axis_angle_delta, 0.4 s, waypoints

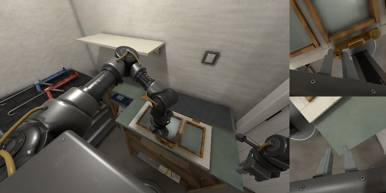R 405 -280 111, 0 0 -100, 92 -39 0, 22. L 386 101 73, 0 0 -100, -60 -80 0, 19. Base. Head 29 43. Camera 123 40 622, 64 35 -68, 48 -88 0

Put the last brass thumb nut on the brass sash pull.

right position: 0.1 0.1 0.0; rotation: -0.02 -0.24 -0.97 0.6
left position: 0.0 0.0 -1.8; rotation: -0.52 -0.67 -0.53 0.1; gripper: 0.0
base: 0.0 0.0 0.0
